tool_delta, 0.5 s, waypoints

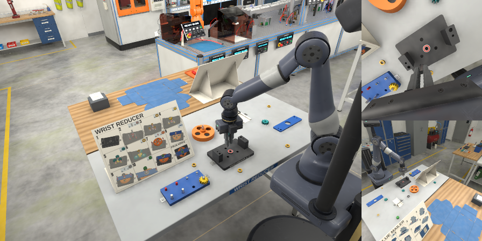R 167 713 858, 1 100 1, 96 -1 29, 11. Base. Camera 834, -4 56 83, 100 8 0

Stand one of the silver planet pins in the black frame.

R500502499500500500490 B502505485
